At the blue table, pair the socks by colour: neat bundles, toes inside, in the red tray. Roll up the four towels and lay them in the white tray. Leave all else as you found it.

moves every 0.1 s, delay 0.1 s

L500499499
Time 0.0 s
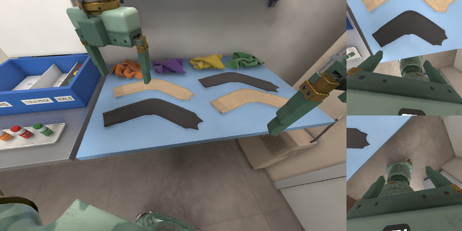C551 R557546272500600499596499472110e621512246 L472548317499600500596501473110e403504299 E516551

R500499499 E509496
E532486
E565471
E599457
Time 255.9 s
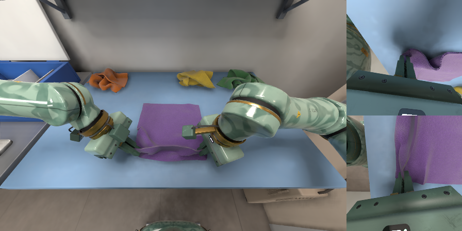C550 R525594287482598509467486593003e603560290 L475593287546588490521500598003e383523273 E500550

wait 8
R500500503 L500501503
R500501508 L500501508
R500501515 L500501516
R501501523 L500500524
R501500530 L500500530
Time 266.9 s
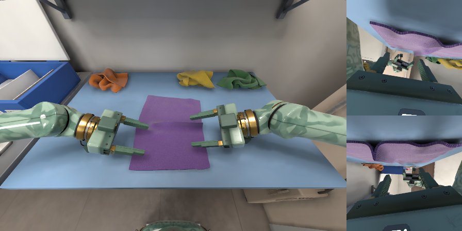C550 R516581298410542511499524403075e631555262 L482584293590544500500500600075e371544258 E500550

R500502487487499500500
R500502490490499500500
R500501492493499500500
R500500495496499500500
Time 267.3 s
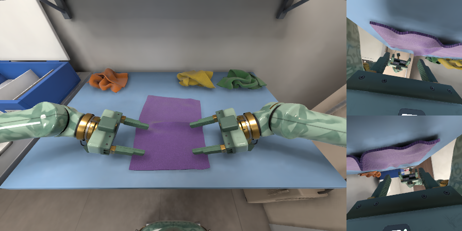C550 R517582293410544501500502400075e631554262 L482584293590544500500500600075e371544258 E500550

hold
hold
R499506496 L500506496
R498513493 L501512491
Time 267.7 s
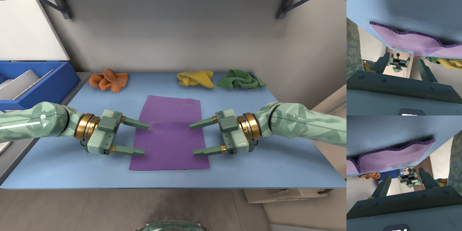C550 R517583292410544499501500400075e631554262 L482584293590544500500500600075e371544258 E500550

R498517491 L501515489
R499517491 L500515490500499500500
R499517492 L500515490
R499515492 L501513490e501501501
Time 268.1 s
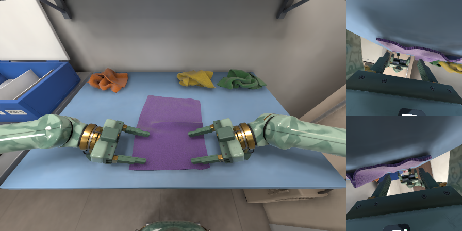C550 R516590288410544499501500400075e631557261 L482590288590544501499500600075e371546257 E500550

R499509495 L500508494500500501500e502499502
R500503498
L500500499
hold
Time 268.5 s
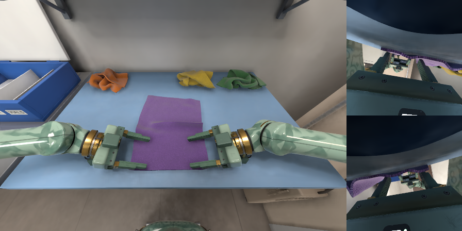C550 R515593287410544499501500400075e631559261 L482593286590544501499500600075e371546257 E500550

hold
L500500499
R500501500 L500501499
L500502500
hold
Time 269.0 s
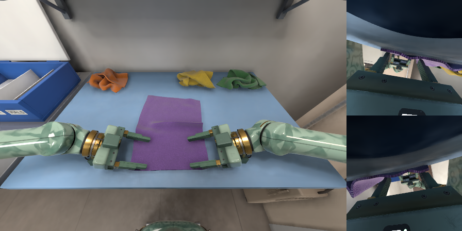C550 R515593287410544499501500400075e631559261 L483594286590544501499500600075e371546257 E500550

L500501500
R500501500500501500490 L500501500500500500490
R500501502 L500501502
R500501504500500500490 L500501505500500500490
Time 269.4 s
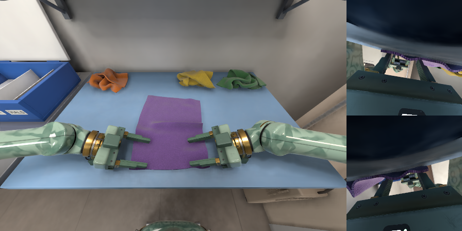C550 R515593287410543500500500400065e631559261 L483594286590544501499500600068e371547257 E500550

R500501506 L500501507500500500490
R500501507500500499490 L500501507500500500490
R500501507500500499490 L500501507501500500490
R500501507501500500490 L499501507501500501490
